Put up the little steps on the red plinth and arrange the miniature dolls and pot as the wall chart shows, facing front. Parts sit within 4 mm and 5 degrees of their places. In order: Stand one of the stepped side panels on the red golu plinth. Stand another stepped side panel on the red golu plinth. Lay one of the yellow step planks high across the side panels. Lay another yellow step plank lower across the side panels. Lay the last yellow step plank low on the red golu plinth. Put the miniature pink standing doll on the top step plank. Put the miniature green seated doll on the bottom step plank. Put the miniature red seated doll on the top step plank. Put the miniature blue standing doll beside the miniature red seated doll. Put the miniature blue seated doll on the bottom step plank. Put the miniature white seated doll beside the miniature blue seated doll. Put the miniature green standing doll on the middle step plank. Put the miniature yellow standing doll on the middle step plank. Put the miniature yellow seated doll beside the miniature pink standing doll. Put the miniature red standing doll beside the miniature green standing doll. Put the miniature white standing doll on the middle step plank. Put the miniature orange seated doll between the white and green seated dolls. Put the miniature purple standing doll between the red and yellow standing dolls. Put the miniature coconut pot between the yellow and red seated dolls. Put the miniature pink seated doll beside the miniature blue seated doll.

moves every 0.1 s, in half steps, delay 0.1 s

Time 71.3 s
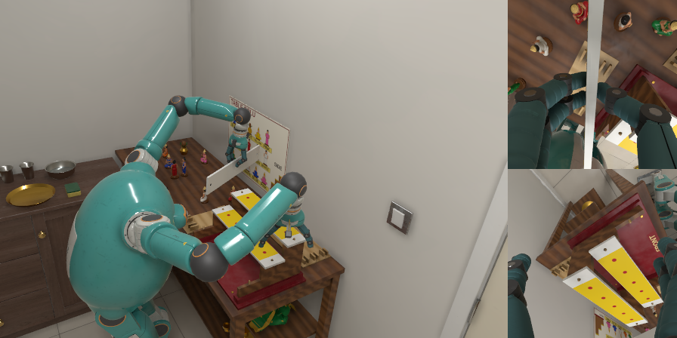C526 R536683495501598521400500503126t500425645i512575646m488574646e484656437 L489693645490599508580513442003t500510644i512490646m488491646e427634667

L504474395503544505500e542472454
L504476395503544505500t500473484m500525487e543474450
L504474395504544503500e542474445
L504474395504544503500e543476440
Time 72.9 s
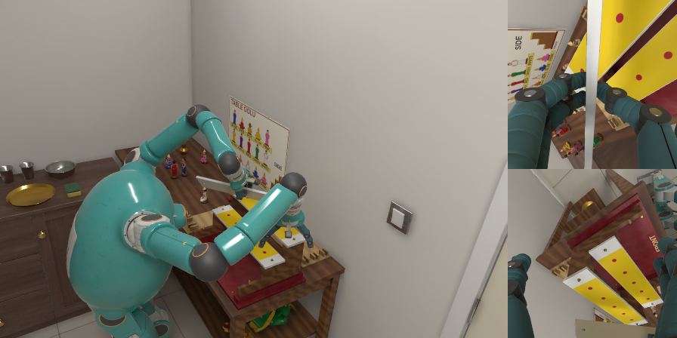C526 R536683495501598521400500503126t500425645i512575646m488574646e484656437 L505684571532570564469571437003t500510645i512490646m488491646e455624597

L530516455536546475500
L532516456535546471500
L531516458531544468500
L531516458527544467500
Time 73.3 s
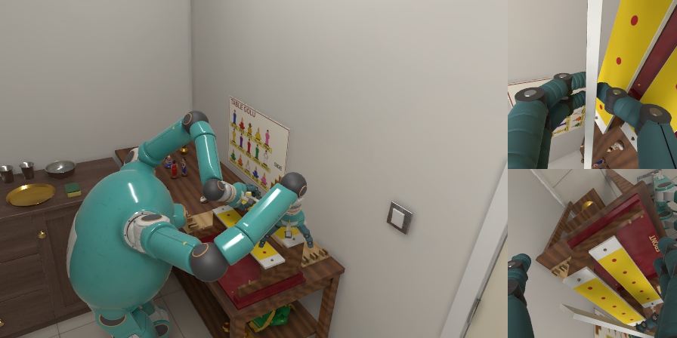C526 R536683495501598521400500503126t500425645i512575646m488574646e484656437 L511687562561546564468589466003t500510645i512490646m488491646e454625587

L533516458526544465500
L533516462524542464500e507528465
L530514465518538465500e516534475
L522512474512528474500
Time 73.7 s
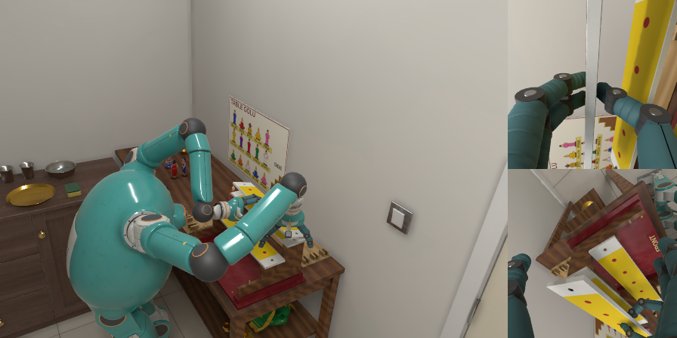C526 R536683495501598521400500503126t500425645i512575646m488574646e484656437 L519690553588515546486599493002t500510645i512490646m488491646e454629578

L514504482506518483500
L506502491502510492500
hold
hold
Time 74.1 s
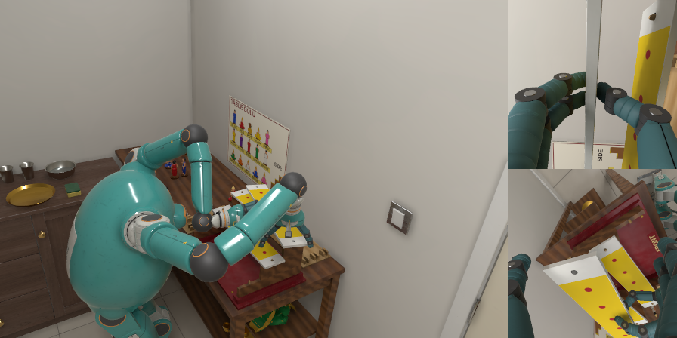C526 R536683495501598521400501503126t500425645i512575646m488574646e484656437 L523691548595500532500600500002t500510645i512490646m488491646e455633575

hold
Li500523488m500525486 B497499502
B487497508
B474495517
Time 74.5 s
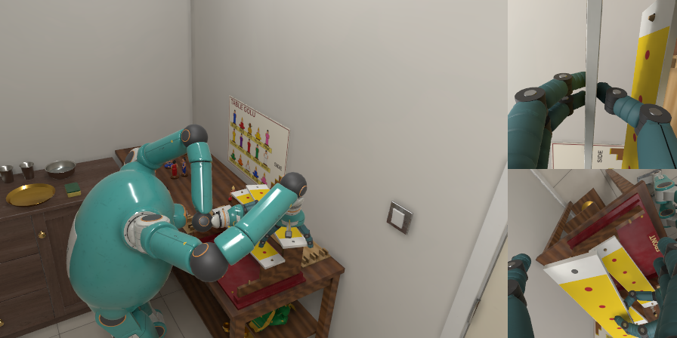C526 R536683495501598521400500502126t500425645i512575646m488574646e484656437 L523691548595501532499600499002t500510645i512490646m488491646e455632575

L493496496502500498500 B461492526
B451490533
B444488537
B441487539
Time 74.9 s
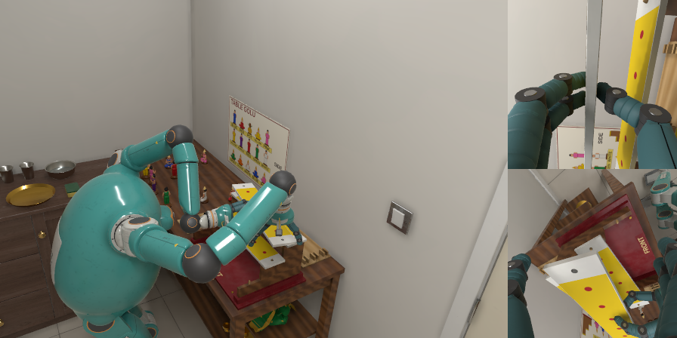C526 R526683497499598521400500495126t500425645i512575646m488574646e478656435 L509691549592500539500600500002t500510645i512490646m488491646e439632570

B441487539
B445488537
B452489533
B462491526
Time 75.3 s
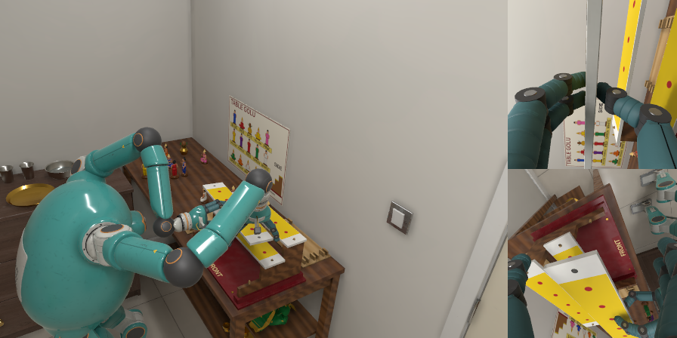C526 R508682497497598521401501484126t500425645i512575646m488574646e468656431 L485691547587500549500600500002t500510645i512490646m488491646e414633560

B474494518
B488498509
hold
hold
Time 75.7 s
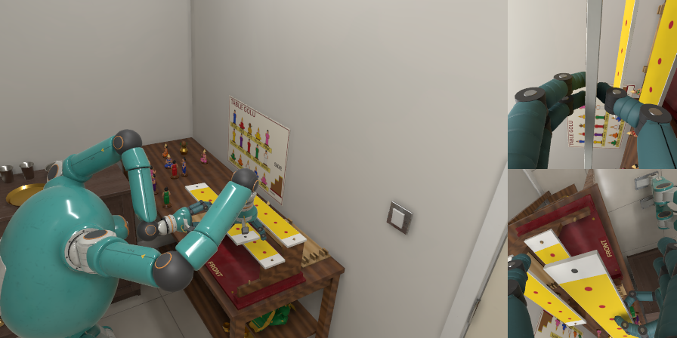C526 R500682496496598521402501478126t500425645i512575646m488574646e464656428 L474691545584500554500600500002t500510645i512490646m488491646e402633554

hold
hold
hold
hold
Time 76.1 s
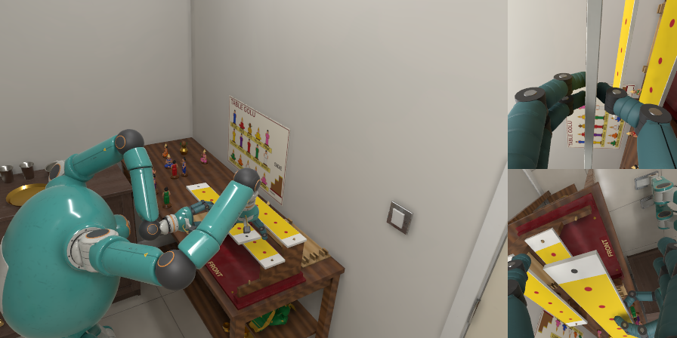C526 R501683498496598521402500478126t500425645i512575646m488574646e465656429 L475691546584500554500600500002t500510645i512490646m488491646e403633555

hold
hold
hold
L502512500502500498500
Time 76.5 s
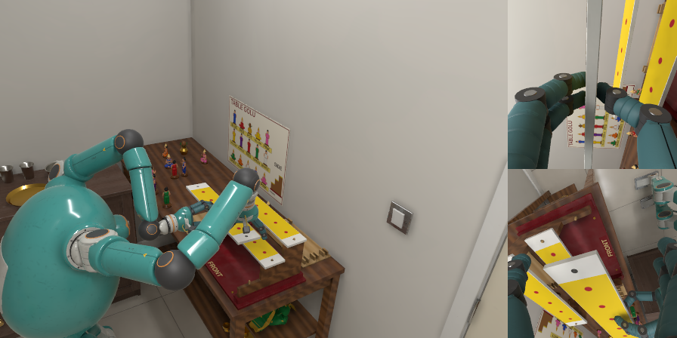C526 R501683498496598521402500478126t500425645i512575646m488574646e465656429 L475691546584500554500600500002t500510645i512490646m488491646e403633555

L504530503503500496500
L507554504503500495500t500474485m500526485
L511572504505500495500
L509578504505500495500
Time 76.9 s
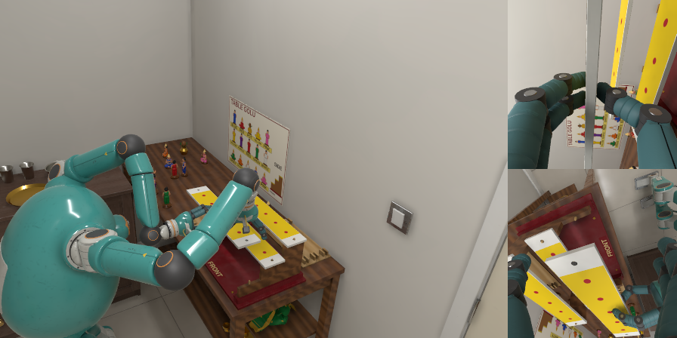C526 R501683497496598521402501478126t500425645i512575646m488574646e465656429 L476698546584497554502600502002t500510645i512491646m488491646e406638552

L505576503
L504576503
L504576503
L504576503
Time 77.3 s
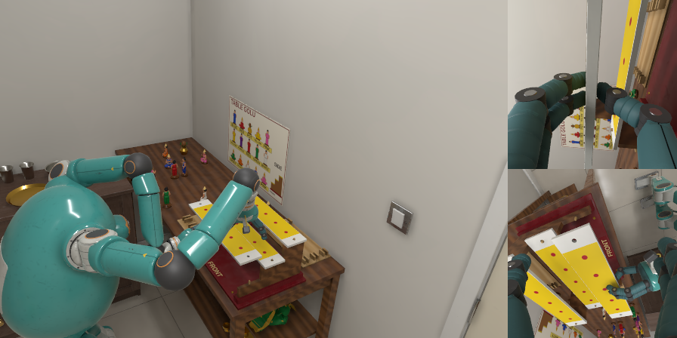C526 R501683497496598521402501478126t500425645i512575646m488574646e465656429 L478717547584494554504600504002t500510645i512491646m488491646e412656548

L504572503
L505564503e513562505
L507554504e514558519
L507542506e511546517
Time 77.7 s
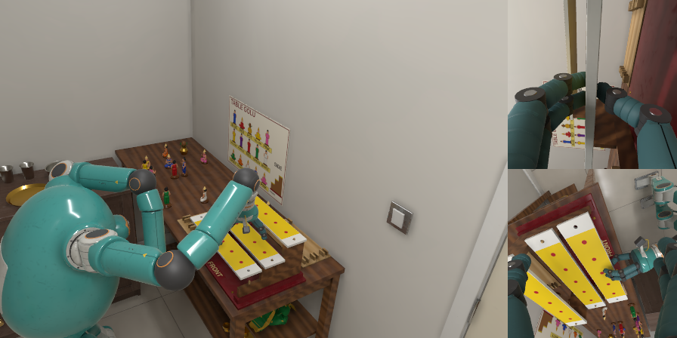C526 R501683497496598521402501478126t500425645i512575646m488574646e465656429 L479730548584494554504600504002t500510645i512491646m488491646e414667547

L505530505
L502516502
hold
L500500500
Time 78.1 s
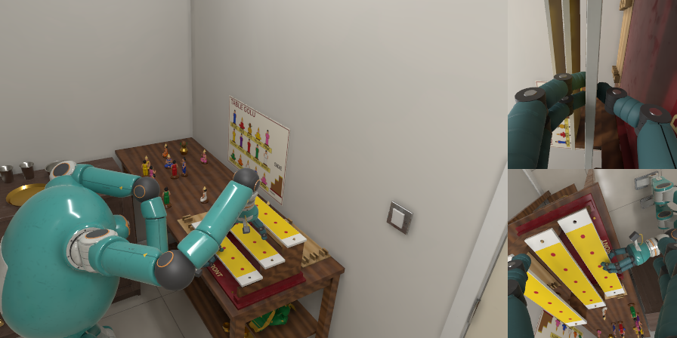C526 R501683497496598521402500478126t500425645i512575646m488574646e465656429 L480737548584494554504600504002t500510645i512491646m488491646e416674549

hold
hold
L502502502500502502500
L504504503501502504500
L504508503
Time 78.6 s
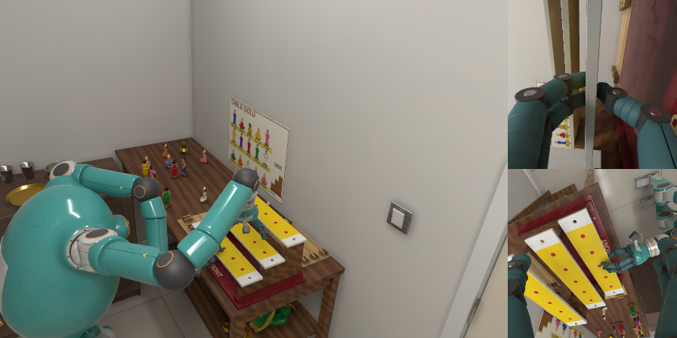C526 R501683497496598521402500478126t500425645i512575646m488574646e465656429 L480738549584495554503600504002t500510645i512491646m488491646e416674549

L502510502e504514511
L498512500e506522518
L500512500e505520515
L500512500
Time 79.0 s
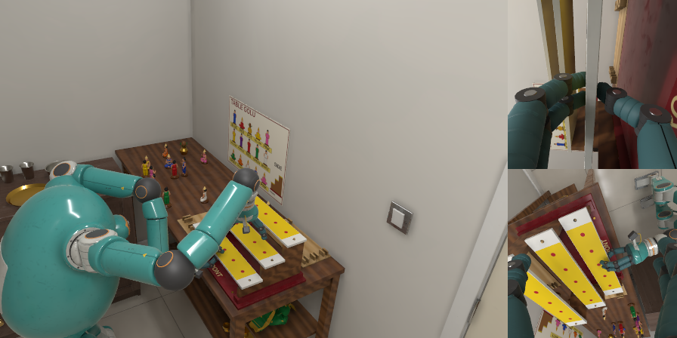C526 R501683497496598521402500478126t500425645i512575646m488574646e465656429 L480740549584496553502600504002t500510645i512491646m488491646e417677551

L500512500
hold
hold
L500498500
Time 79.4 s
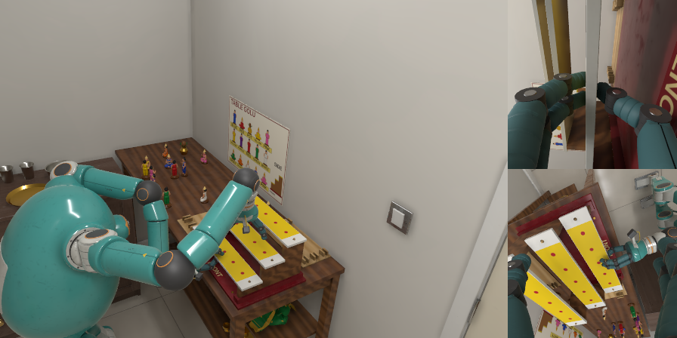C526 R501683497496598521402501478126t500425645i512575646m488574646e465656429 L480742549584496554502600504002t500510645i512490646m488491646e417679552

L500496500
L500496502498500502500
L500498502
L500504500
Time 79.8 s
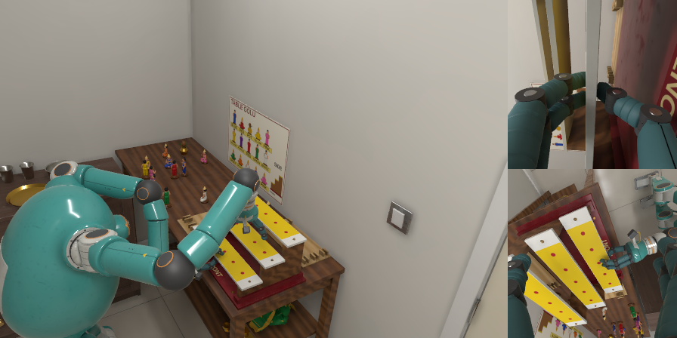C526 R501683497496598521402500478126t500425645i512575646m488574646e465656429 L480742549584497553502600503002t500510645i512491646m488491646e417678552

L502508500
hold
L500506500
hold
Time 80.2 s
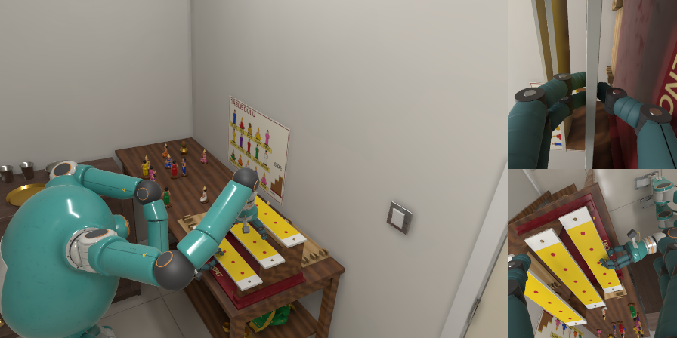C526 R501683497496598521402501478126t500425645i512575646m488574646e465656429 L480742549584496554502600504002t500510644i512490646m488491646e417679552

hold
Lt500487494i500512495m500514494
Lt500501500i500501500m500501500
Lt500502500i500499500m500499500
Lt500503500i500498500m500498500
Lt500504500i500497499m500498499
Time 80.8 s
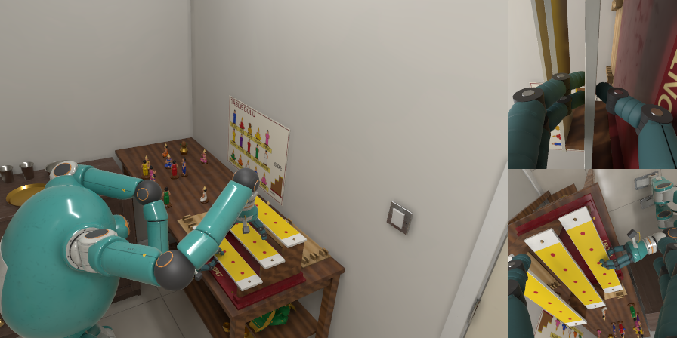C526 R501683497496598521402500478126t500425645i512575646m488574646e465656429 L480742549584496553502600503007t500512645i512487647m488488647e417679552

Lt500508500i500493499m500492499
Lt500508500i500492499m500491499
Lt500506501i500493500m500492500
Li500497500m500496500
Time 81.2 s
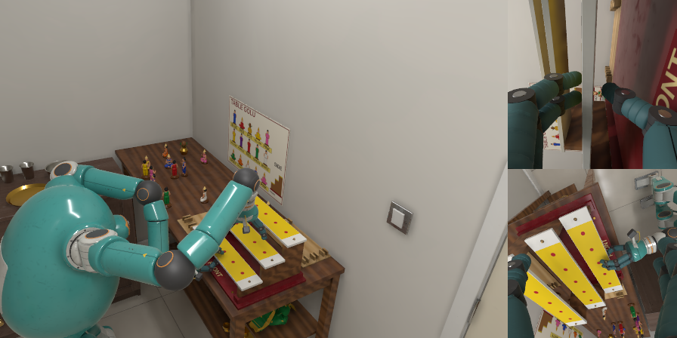C526 R501683497496598521402500478126t500425645i512575646m488574646e465656429 L480743549584497553502600503022t500519645i512481646m488480646e417679552

Lt500503501m500500501
L493500496m500501500
L482500488
L464500476
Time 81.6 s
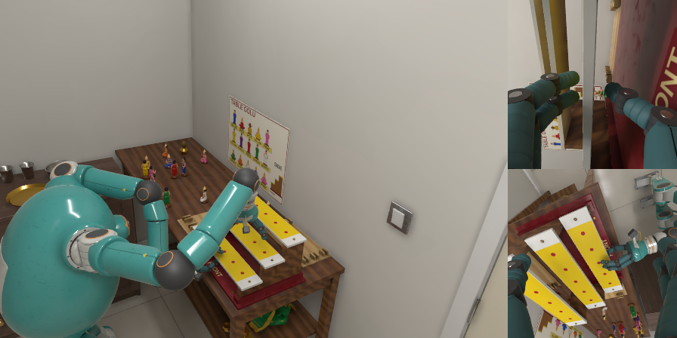C526 R501683497496598521402500478126t500425645i512575646m488574646e465656429 L479743549584497553502600503026t500522646i512479646m488479647e417679552

L446498464500498502500
L444482464494498511500
L457454473484498525500
L472430488476496538500
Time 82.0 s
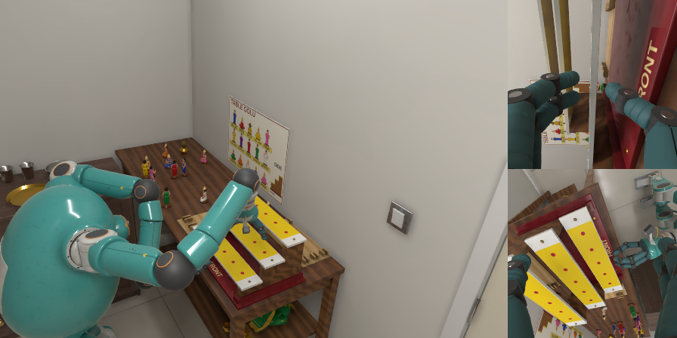C526 R501683497496598521402500478126t500425645i512575646m488574646e465656429 L468740542584504554495600500027t500523646i512479646m488479646e416676549

L479416504468490544500e488370575
L476424528469478542500e481388580
L466448554473464531500e485434579
L459474577479452522500e487458561
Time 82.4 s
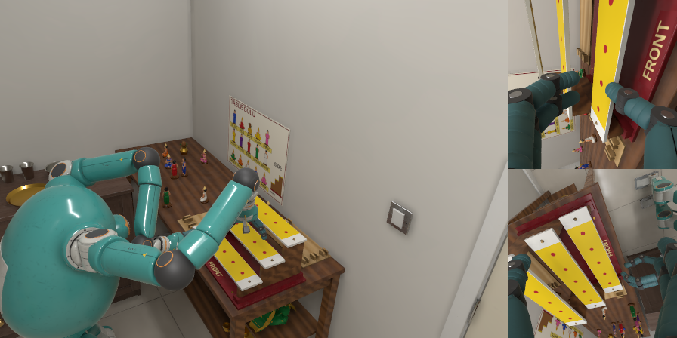C526 R501682497496598521402501478126t500425645i512575646m488574646e465656429 L462725545571540558468591476027t500523646i512479646m488479646e414652563

L456490591482444517500e486466546
L456492595483442511500e487476550
L456492595484442509500e483472552
L455496597482442506500e482478557
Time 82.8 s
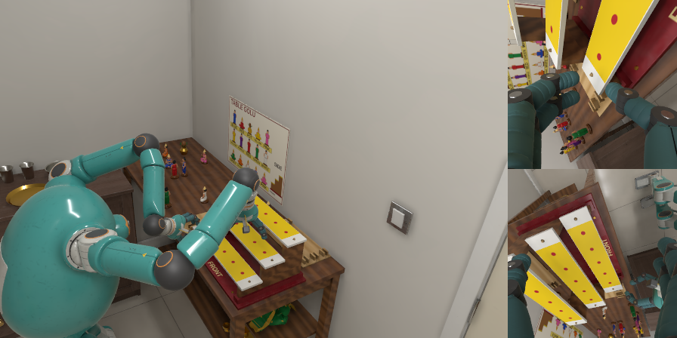C526 R501683497496598521402501478126t500425645i512575646m488574646e464655428 L452723565538556574473583451027t500523646i512479646m488479646e411644576

L455492597483442505500
L455494597483442505500
L455496599481442502500
L455494599482442498500
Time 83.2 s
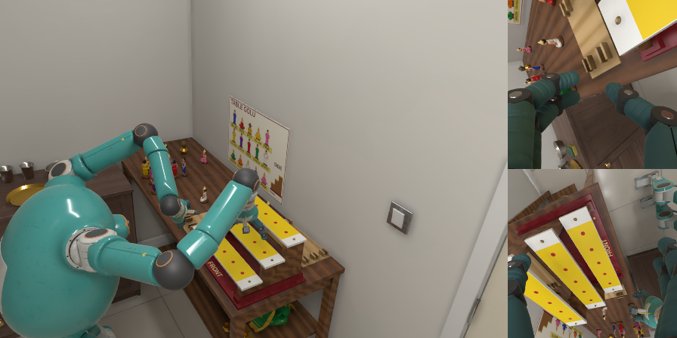C526 R501683497496598521402500478126t500425645i512575646m488574646e464655428 L441721586503567574496574433027t500523646i512479646m488479646e406641592

L453494598482444498500
L453494598482444496500e443494588
L453494598483442492500
L453494598484442490500
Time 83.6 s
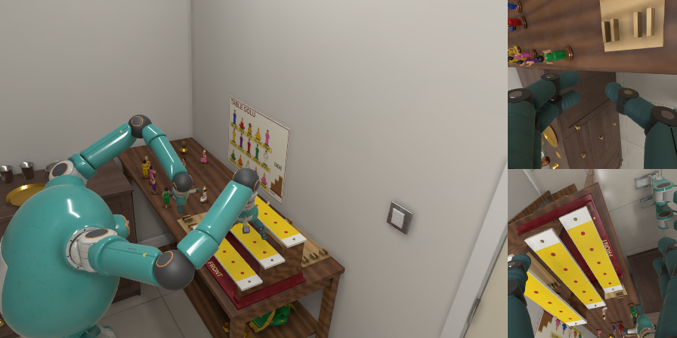C526 R501683497496598521402500478126t500425645i512575646m488574646e465656429 L429720609473578556533563429027t500523646i512479646m488479646e392640617

L452492600484444490500
L450496600486444489500
L450496600488444487500
L451496598489444485500e418508552
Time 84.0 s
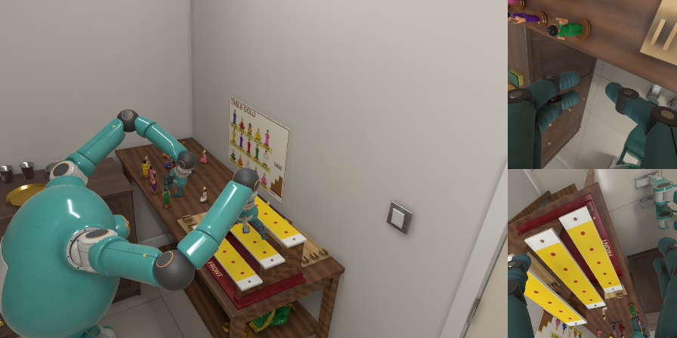C526 R501683497496598521402501478126t500425645i512575646m488574646e465656429 L419719628461585535562553441027t500523646i512479646m488479646e379642630

L449496598491444486500e417508544
L449498598493444484500e420512538
L448502600495444483500e421522536
L448502600496444481500e422526533
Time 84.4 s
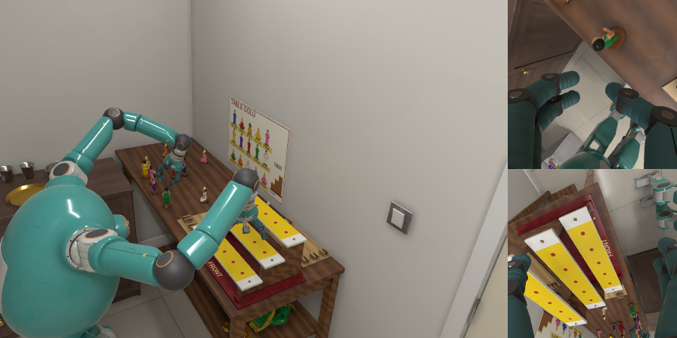C526 R501683497496598521402500478126t500425645i512575646m488574646e465656429 L407719651463592510589539475027t500523646i512479646m488479646e357646643

L447506597498444481500e432524524
L447506597500444482500
L447510597502444482500
L447510595506444483500
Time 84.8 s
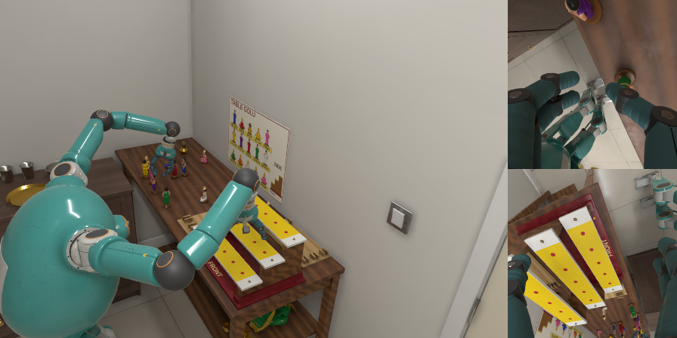C526 R501683497496598521402500478126t500425645i512575646m488574646e465656429 L397720670473596496596527510027t500523646i512479646m488479646e346649646

L447510595508444483500
L449510596508444483500
L447510595510446484500
L450510592511446486500e483512503
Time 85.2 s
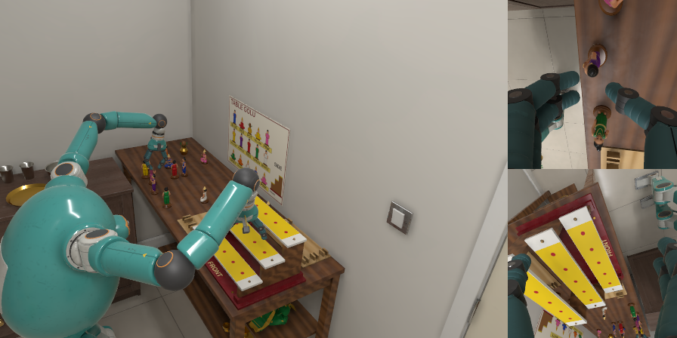C526 R501683497496598521402501478126t500425645i512575646m488574646e465656429 L387723691489599492585514551027t500523646i512479646m488479646e336654649

L451510588513448486500e489510504
L460508573512456490500
L471508551509470494500
L488502528507484497500
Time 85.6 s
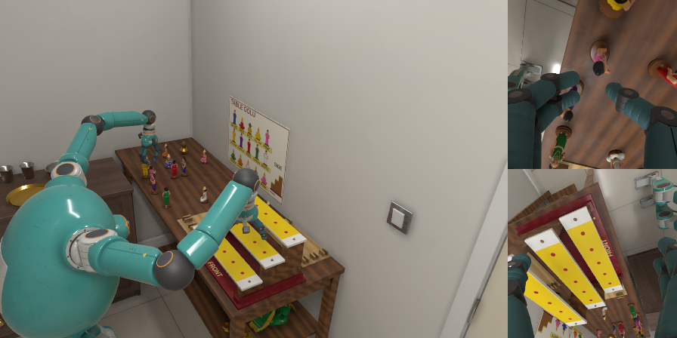C526 R501683497496598521402500478126t500425645i512575646m488574646e465656429 L377725708499600498563502578027t500523646i512479646m488479646e334657649

L496500511502494498500
L500500502500498500500
hold
L500500498
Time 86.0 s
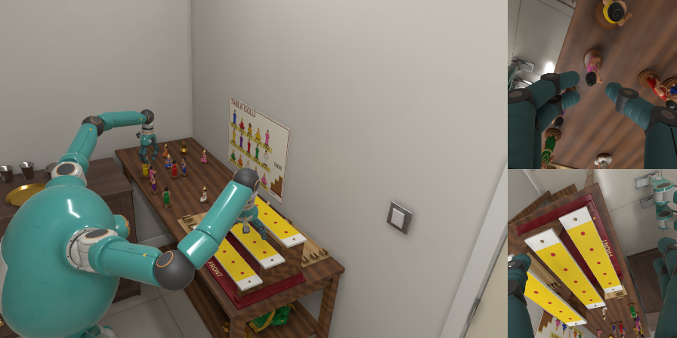C526 R501683497496598521402500478126t500425645i512575646m488574646e465656429 L376725711500600500558500581027t500523646i512479646m488479646e334658650

hold
hold
L502508498500496500500t500503499i500497500m500497500
L504520499500494500500
L506534499500492500500t500502500
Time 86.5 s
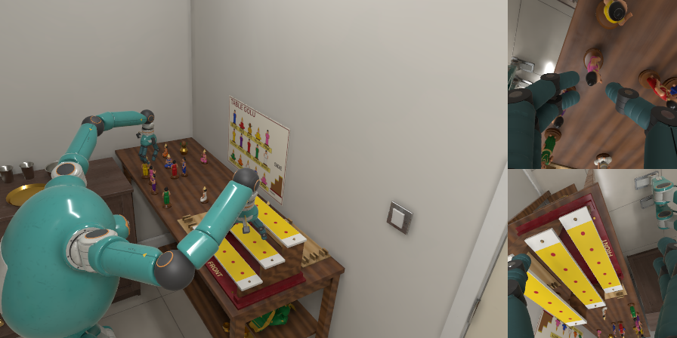C526 R501683497496598521402501478126t500425645i512575646m488574646e465656429 L376725711500600500557500582027t500523646i512478646m488479646e334658650

L506544499500492500500
L504548499
L502546500
L500536500
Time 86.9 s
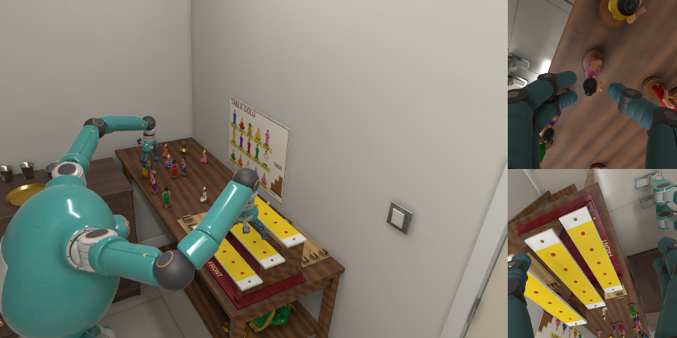C526 R501683497496598521402500478126t500425645i512575646m488574646e465656429 L377734710500600500554500584032t500525646i512476646m488476646e335661651

L500524500
L500512500
hold
hold
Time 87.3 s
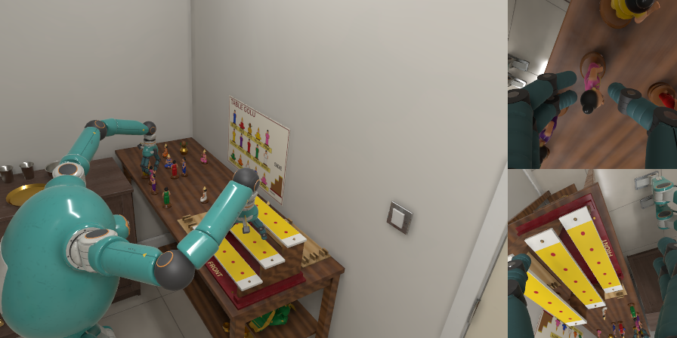C526 R501683497496598521402500478126t500425645i512575646m488574646e465656429 L377740710500600500554500584032t500525646i512476646m488476646e336663651

Lt500496500i500503500m500504500
Lt500495500i500504500m500505500
Lt500495500
Lt500495500i500504500m500505500
Lt500495500i500504500m500505500
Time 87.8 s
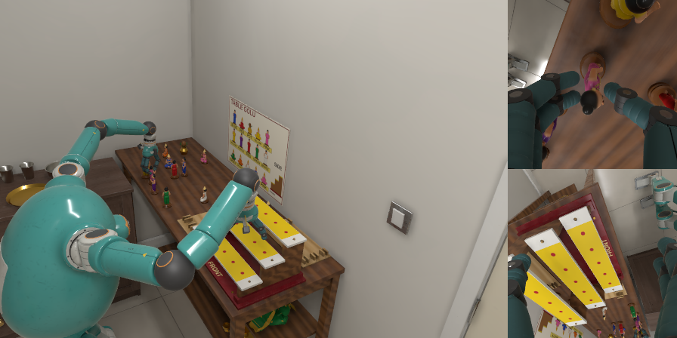C526 R501683497496598521402500478126t500425645i512575646m488574646e465656429 L377740710500600500554500584023t500520646i512479646m488481646e336663651

Lt500495500i500504500m500505500
Lt500495500i500504500m500505500
Lt500495500i500504500m500505500
Lt500495500i500504500m500505500
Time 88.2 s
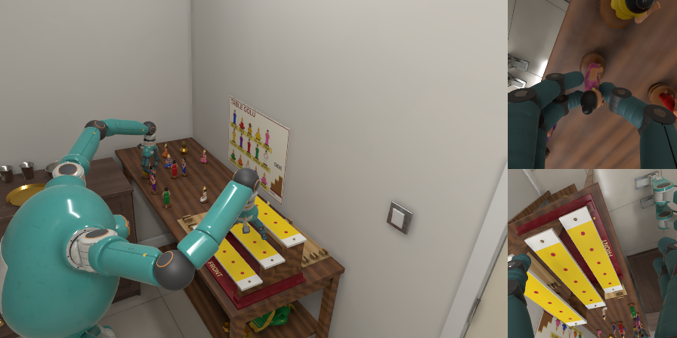C526 R501683497496598521402500478126t500425645i512575646m488574646e465656429 L377740710500600500554500584012t500515646i512484646m488486647e336663651

Lt500499500i500504501m500505500
Li500504501m500500499
Li500505500m500499499
Li500506499
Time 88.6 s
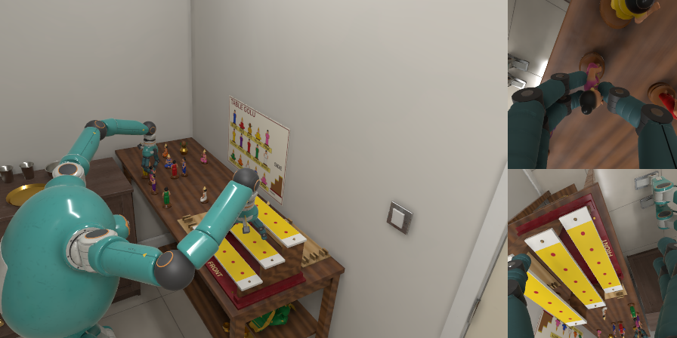C526 R501683497496598521402500478126t500425645i512575646m488574646e465656429 L377740710500600500554500584009t500514646i512488647m488487647e336663651

Lt500495498i500503499m500505499
Lt500490496i500505497m500508498
Lt500487494i500507496m500510497
L500498500t500488495
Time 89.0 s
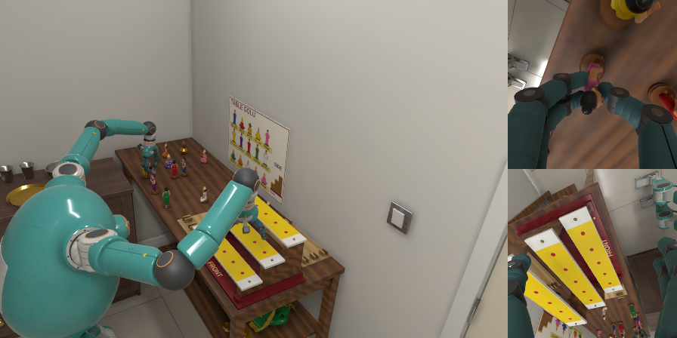C526 R501683497496598521402500478126t500425645i512575646m488574646e465656429 L377740710500600500554500584007t500512645i512489646m488489646e336663651

L500486498i500508497
L500468498
L503442496500502500500
L506422491500506500500
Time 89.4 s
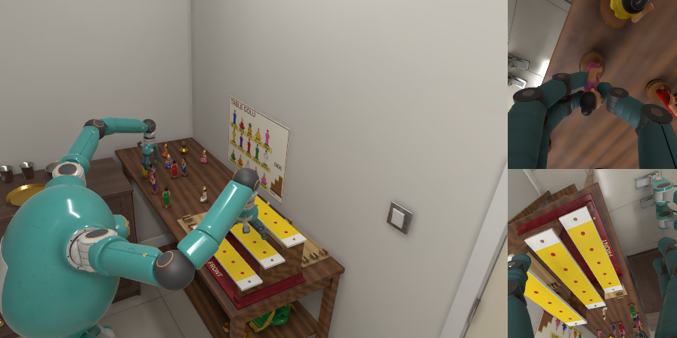C526 R501683497496598521402500478126t500425645i512575646m488574646e465656429 L378733710500600500554500584006t500512645i512489646m488489646e334661650

L513410476500516500500
L522406464500524500500e486462487
L527408457500530500500e487462485
L531414451500534500500e489466485
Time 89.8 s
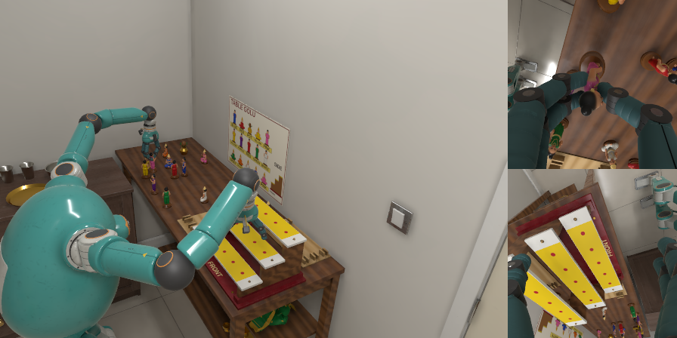C526 R501683497496598521402500478126t500425645i512575646m488574646e465656429 L382713703500600500567500574006t500512645i512489646m488489646e331653648

L537422442500542500500
L543436431500550502500
L549450422500556502500
L552464417500558502500
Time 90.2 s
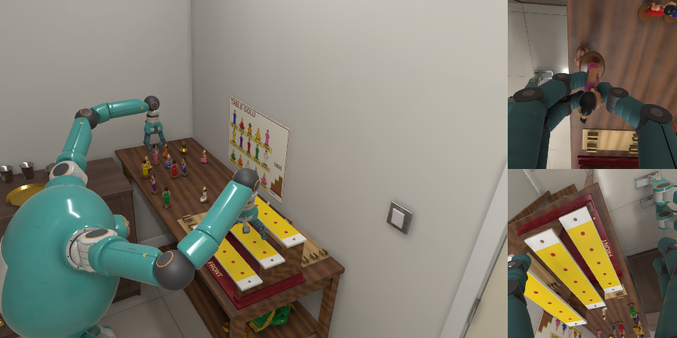C526 R501683497496598521402500478126t500425645i512575646m488574646e465656429 L389700691500600501586500550006t500512645i512489646m488489646e330649646

L553474415498560500500
L555480413498562500500
L555482413500562500500e522478492
L555482413500562500500
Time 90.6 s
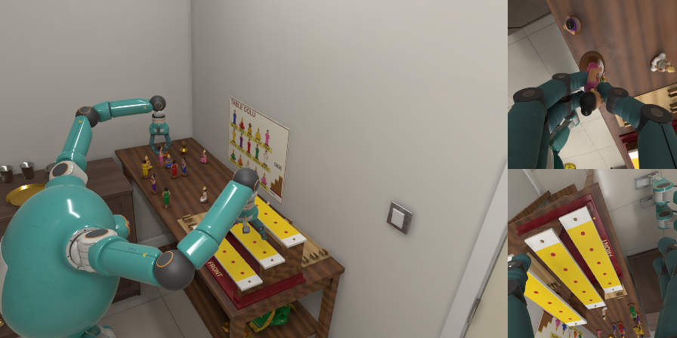C526 R501683497496598521402500478126t500425645i512575646m488574646e465656429 L401695672500600500600500506006t500512645i512489646m488489646e331646645

L555480412498562500500
L555482413498562500500
L555482413500562500500
L555482413500562500500
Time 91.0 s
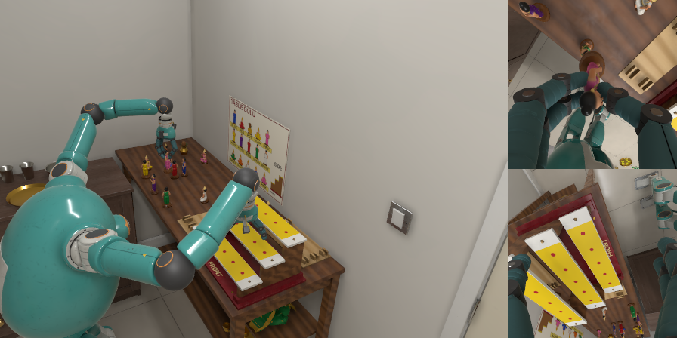C526 R501683497496598521402500478126t500425645i512575646m488574646e465656429 L413691653500600500592500460006t500512645i512489646m488489646e338642643

L553480413498562500500t500490496m500510496e546476483
L553482413498560500500
L555482413500560500500
L555482413500562500500
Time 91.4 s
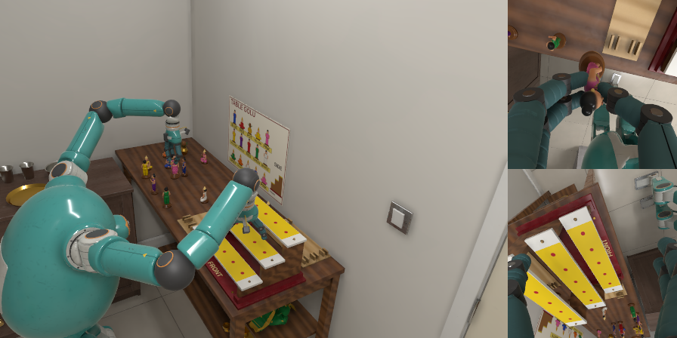C526 R501683497496598521402500478126t500425645i512575646m488574646e465656429 L424687634500600500564500423006t500512645i512489646m488489646e348637640

L555480413500562500500
L555482413500562500500
L553482413500562500500e565486465
L553482413500562500500e564484458
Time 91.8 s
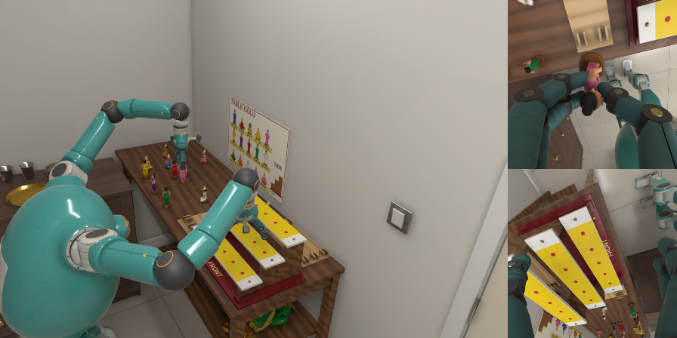C526 R501683497496598521402500478126t500425645i512575646m488574646e465656429 L438682613500600500516501401006t500512645i512489646m488489646e366634632

L555480413500562500500
L555482413500562500500
L555484413498562500500
L553482415498560500500
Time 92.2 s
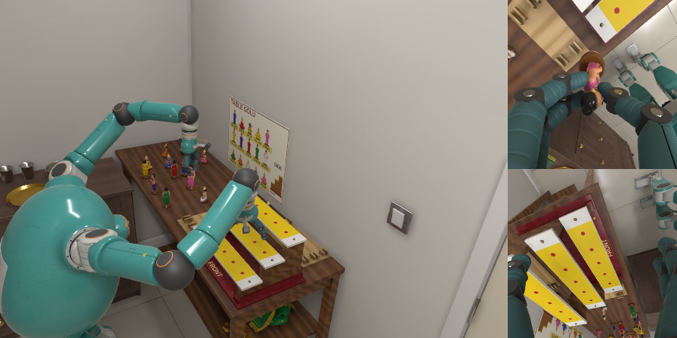C526 R501683497496598521402500478126t500425645i512575646m488574646e465656429 L450678593500600500469500405006t500512645i512489646m488489646e382633622

L550482419500558500500
L547482424500554498500e552498437
L534488444500540498500
L522492466500524500500
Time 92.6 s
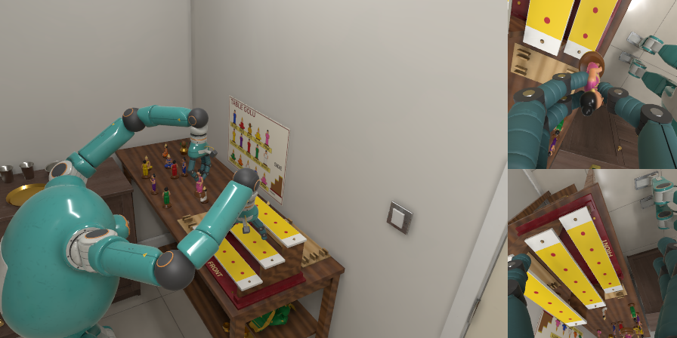C526 R501683497496598521402500478126t500425645i512575646m488574646e465656429 L459675579500600500438500422006t500512645i512489646m488489646e391633612

L509496488500510500500
hold
hold
L500500500
